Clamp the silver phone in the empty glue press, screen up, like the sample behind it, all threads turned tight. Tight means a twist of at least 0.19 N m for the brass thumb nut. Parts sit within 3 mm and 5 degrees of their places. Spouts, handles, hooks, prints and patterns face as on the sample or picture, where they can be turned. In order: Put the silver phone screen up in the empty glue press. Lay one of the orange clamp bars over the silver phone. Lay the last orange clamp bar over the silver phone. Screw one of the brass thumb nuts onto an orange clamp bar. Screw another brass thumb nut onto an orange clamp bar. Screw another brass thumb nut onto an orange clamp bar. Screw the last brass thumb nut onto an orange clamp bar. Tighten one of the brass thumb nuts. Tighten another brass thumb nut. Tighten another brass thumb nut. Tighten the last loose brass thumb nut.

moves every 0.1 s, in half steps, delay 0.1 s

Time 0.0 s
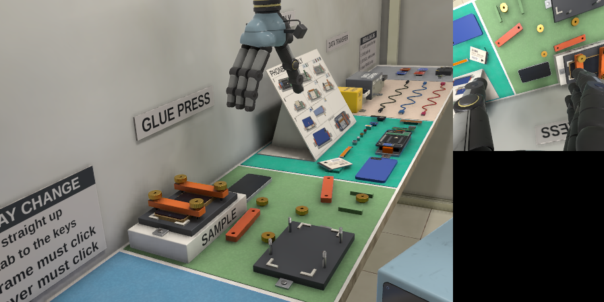C519 R521560512500600501422500438152t500408676i530590678m500590678r470590678e590447431

hold
R499500501
R497500503 B499500500
R496500504 B497500500
R494500506 B495500500
R493498510 B493500500
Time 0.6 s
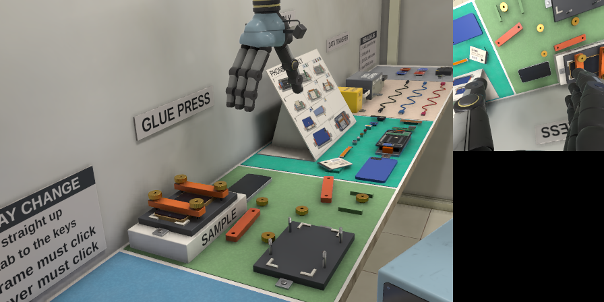C519 R520560513500600501422500438152t500408676i530590678m500590678r470590678e590447431

R490500513 B492500500
R489500514 B491500500
R487500516 B490500500
R485500519 B488500500
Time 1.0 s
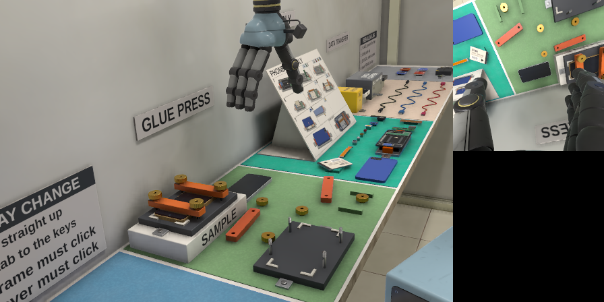C519 R520559513500600501422501438152t500408676i530590678m500590678r470590678e590448431

R485500519 B487500500
R483500523 B486500500
R482500524 B485500500
R481500526 B484500500
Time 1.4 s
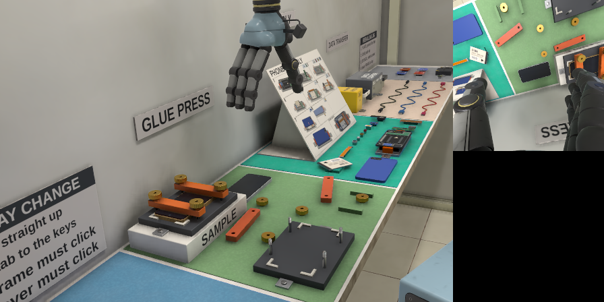C519 R520560513500600500422500438152t500408676i530590678m500590678r470590678e592451432

R479500524 B484500500
R478502526 B483500500
R479502527 B482500500
R479500527 B482500500
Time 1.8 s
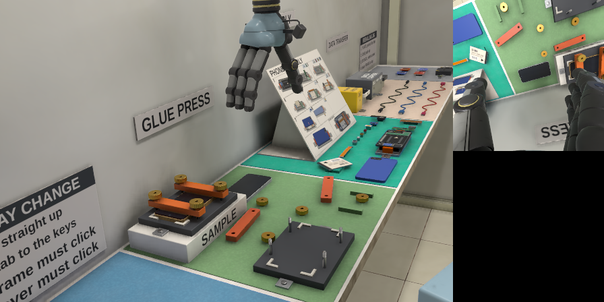C519 R520560513500600500422500438152t500408676i530590678m500590678r470590678e593453432

R479498527 B482500500
R478500529 B482500500
R479500527 B483500500
R479500527 B483500500
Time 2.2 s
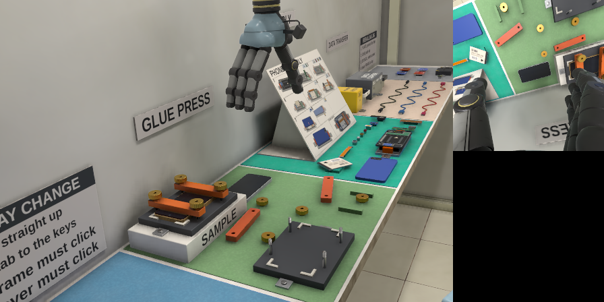C519 R520559513500600500422500438152t500408676i530590678m500590678r470590678e595456432

R479502527 B483500500
R481500526 B483500500
R482500521 B485500500
R480502523 B486500500
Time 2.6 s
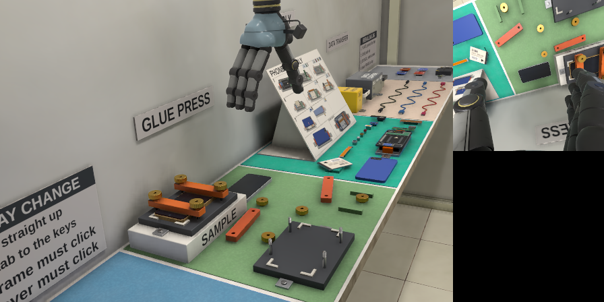C519 R521559512500600501422500438152t500408676i530590678m500590678r470590678e596459432

R482500521 B487500500
R485500519 B487500500
R486498517 B488500500
R489502514 B490500500
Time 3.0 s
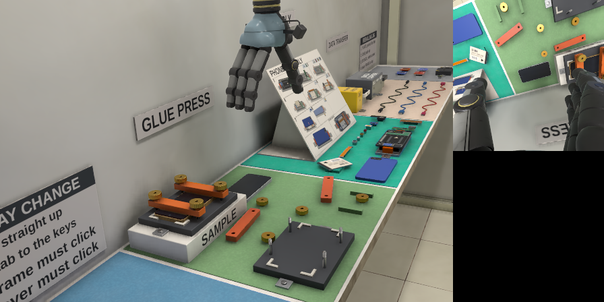C519 R520559513500600501422500438152t500408676i530590678m500590678r470590678e597462431

R490500513 B491500500
R492500511 B493500500
R493498510 B494500500
R496500507 B496500500
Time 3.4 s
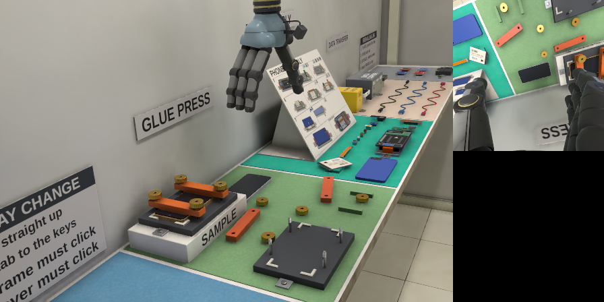C519 R521559512500600501422500438152t500408676i530590678m500590678r470590678e598464431

R497502503
hold
hold
hold
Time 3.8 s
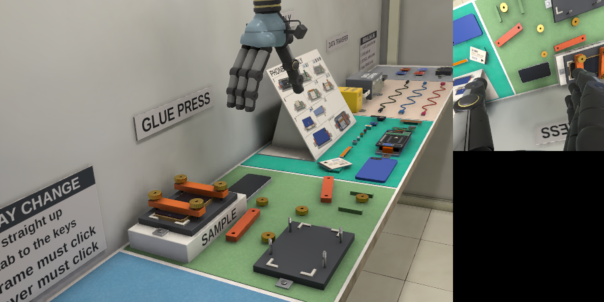C519 R521559512500600501422500438152t500408676i530590678m500590678r470590678e598465430

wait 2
Ri500507497r500507497
Ri500517491r500517491
Ri500523487r500523487
Ri500522486r500522486
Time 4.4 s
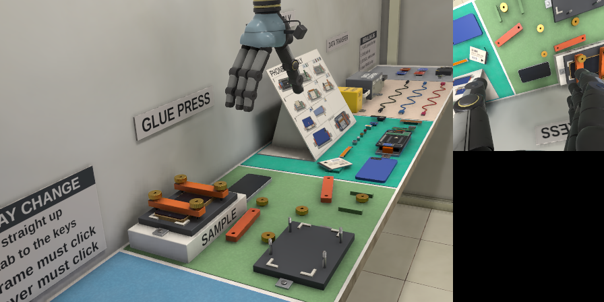C519 R521559512500600501422500438152t500408676i530597675m500590678r470597675e598465430

Ri500516489r500516489
Ri500511492r500511492
Ri500507494r500507494
hold
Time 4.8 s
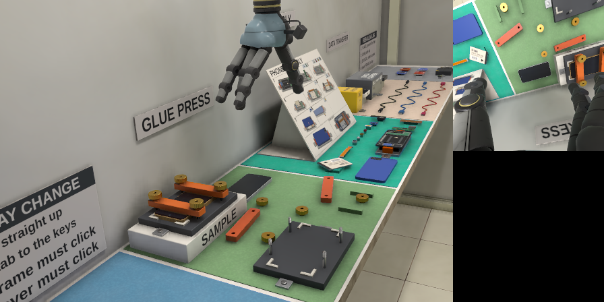C519 R521559512500600501422500438152t500407676i530621660m500590678r470621660e598465430

R500500500500504500500i500502498r500502498
R499504501500518500500
R497510500500538500500
R496516501500562500500
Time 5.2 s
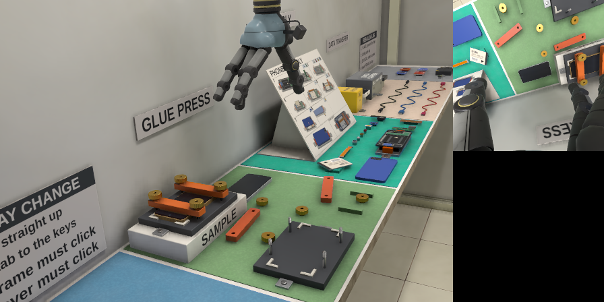C519 R520560512500600501419500442152t500407676i530625657m500590678r470625657e597465430

R496518501500580500500t500502500m500498500
R494520503500590500500t500505500m500495500
R494522503500592500500t500508500m500492500
R494522503500592500500t500510500m500490500
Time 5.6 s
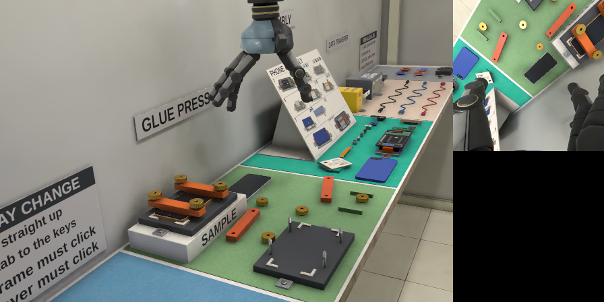C519 R519563513500600501401500490152t500410676i530625657m500587678r470625657e593465429

R496522501500592500500t500510499m500490499
R496522501500592500500t500509499m500490499
R493522502500592500500t500507500m500490500
R494520503500592500500t500506500m500490500
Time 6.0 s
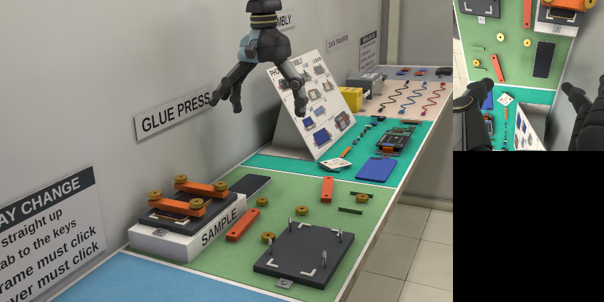C519 R518568513500600500415500553129t500422676i530625657m500574678r470625657e587466427

R494520503500592500500t500507500m500489500
R496520501500586500500t500507500m500489500
R496518501501574499500t500508500m500489500
R496512501501554499500t500508499m500489500
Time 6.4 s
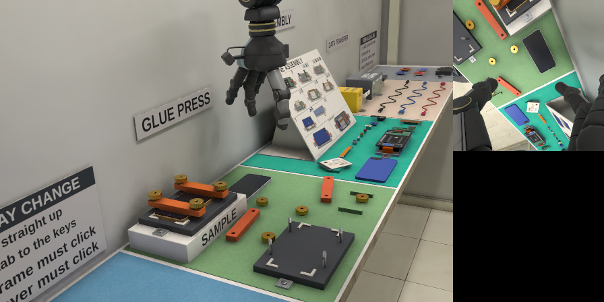C519 R517573514500600500471500596106t500430676i530625657m500560678r470625657e580468425

R499508501500536500500t500509500m500488500
R499504501500520500500t500509500m500488500
R501502501t500509500m500495500
Rt500509500m500495500
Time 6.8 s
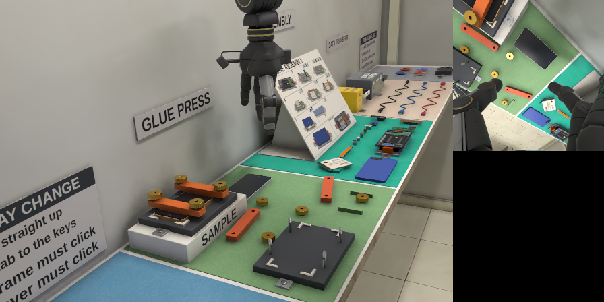C519 R517574514500600500494500600083t500440676i530625657m500546678r470625657e579469425

Rt500509500
Rt500509500
Rt500504500m500499500
Rt500506499i500498502m500489498r500498502
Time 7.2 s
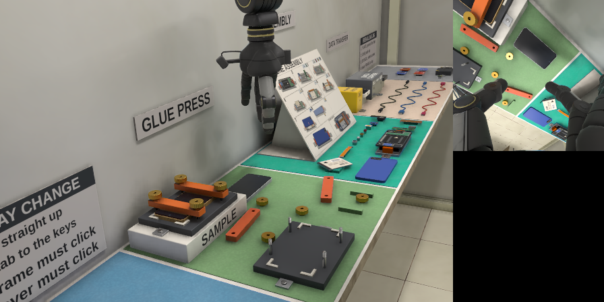C519 R517574514500600500494500600071t500449676i530625657m500543678r470625657e579469425

Rt500501500i500500501m500499500r500500501
R497506500500512500500t500504500m500502500
R494512503500530500500t500501500m500503501
R487524504500556500500t500504500
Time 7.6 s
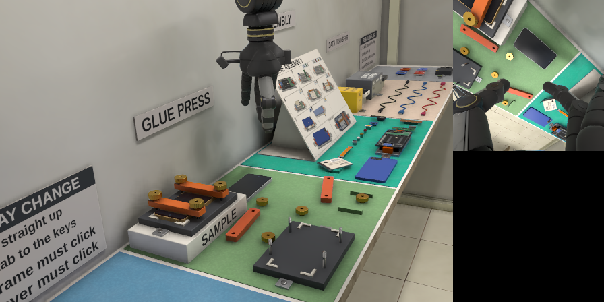C519 R516575514500600500499500600065t500453676i530624658m500541678r470624658e577469424

R486534506500576500500m500495500
R483542506500588500500t500501500i500502498m500500501r500502498
R482540507500592500500t500502500m500501500
R482540507500594500500t500502500i500503497r500503497
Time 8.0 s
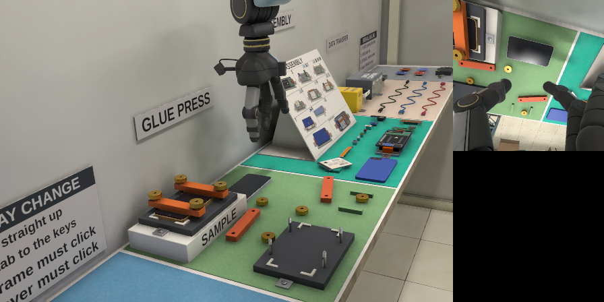C519 R514581515500600500544500590060t500455676i530623659m500539678r470623659e572473424

R482542507501596499500
R482544507501596499500
R482544507501596499500
R483544509500596500500
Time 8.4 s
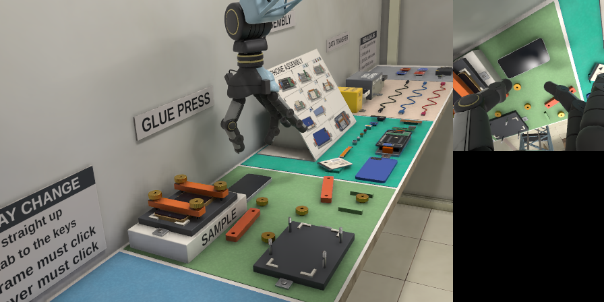C519 R510589517500600500591500542061t500456676i530622659m500541678r470622659e562479424

R483544509500596500500
R483540506501588499500
R485536504501574499500
R489528503503556500500
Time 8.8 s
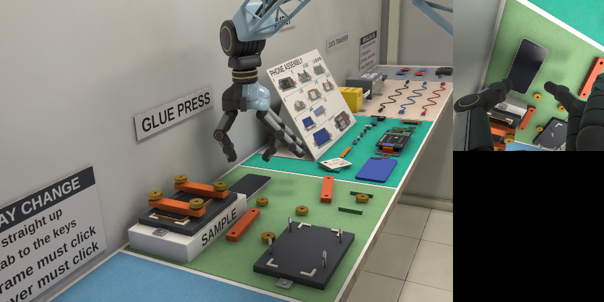C519 R506598518500600499597500477061t500457676i530622659m500541678r470622659e553486423

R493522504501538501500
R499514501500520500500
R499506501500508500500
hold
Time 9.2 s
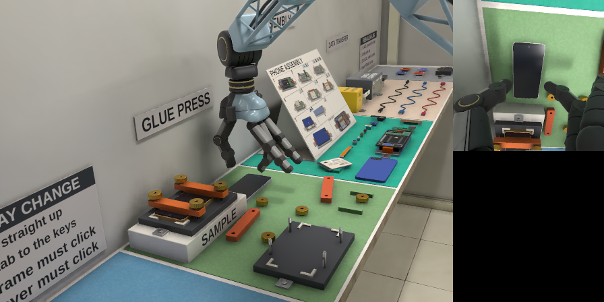C519 R504603519500600500586500449061t500457676i530622659m500541678r470622659e549490423

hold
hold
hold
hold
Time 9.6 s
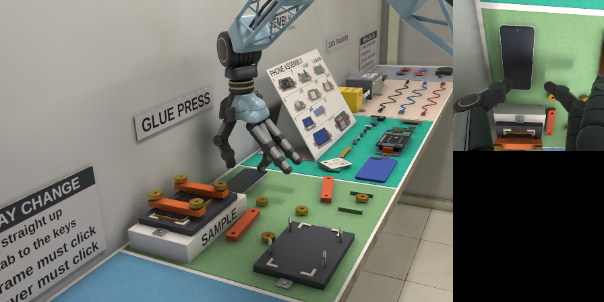C519 R504603519500600500586500448061t500457676i530622659m500541678r470622659e549490423

R502500510503492500500
R505502521504482499500t500499500m500502500
R508504538508470497500t500495500m500505500
R509506548513462496500t500492500m500509500
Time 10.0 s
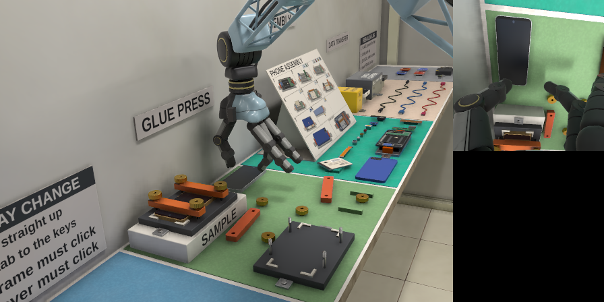C519 R505603521500600501588500453061t500457676i530622659m500541678r470622659e549491424

R511506555514458494500t500489500m500511500
R509508554513458493500t500488500m500512500
R509508548513462493500t500488500m500511500
R508508541511468494500t500488500m500511500
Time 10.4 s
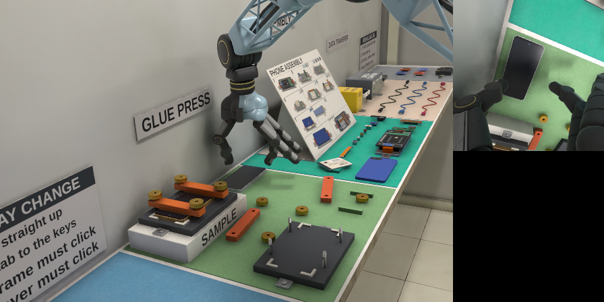C519 R507605532503599510598499480083t500447676i530622659m500552678r470622659e549493428

R506506525507478496500t500489500m500510500
R503508517506486497500
hold
hold
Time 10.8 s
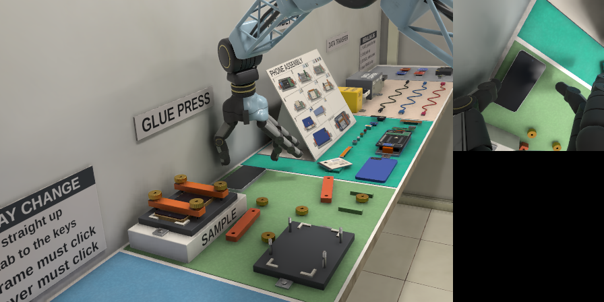C519 R508606538504599516600496497107t500434676i530622659m500564678r470622659e550495430

R501500501500500500500
hold
R500504500
R496520501
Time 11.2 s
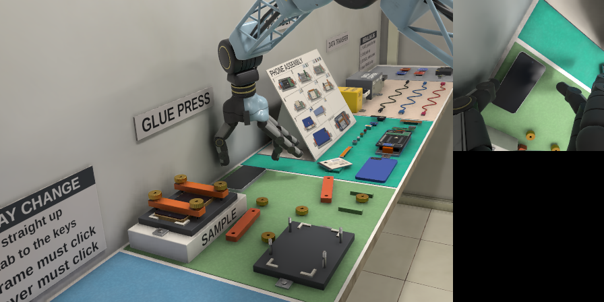C519 R508607539504598517600496498110t500433676i530622659m500565678r470622659e550495430

R494540503
R494552506
R497546503
R504536499
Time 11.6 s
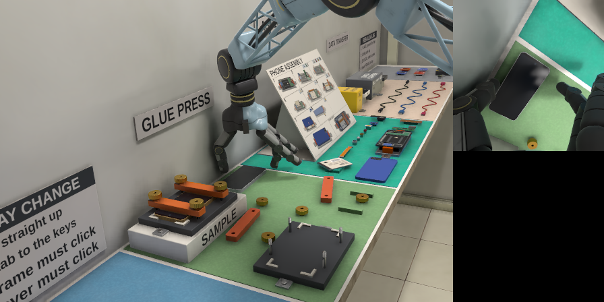C519 R507613539504599517600496498110t500433676i530622659m500565678r470622659e548499432

R511526491
R520526486
R522524483
R518522484t500505501
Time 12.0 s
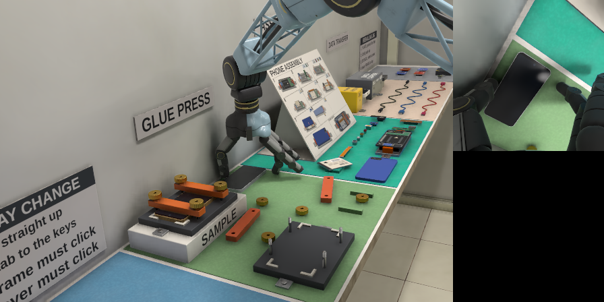C519 R508616539502598518600499498113t500428675i530622659m500564678r470622659e549498432

Rt500508501
Rt500510501m500503500
Rt500512501
R506520494t500513502m500504501
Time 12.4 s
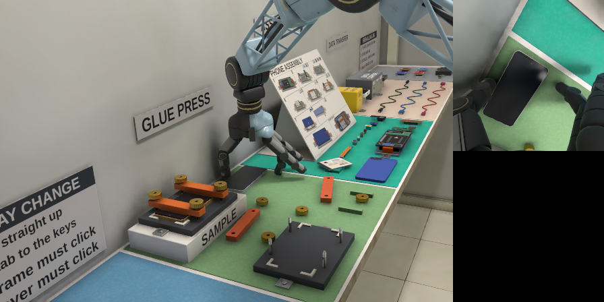C519 R510616538502598518600499498115t500425674i530622659m500564678r470622659e549497431

R503506497t500514502
R500492500t500515502
R500490503t500514502m500501500
Rt500511501m500498499
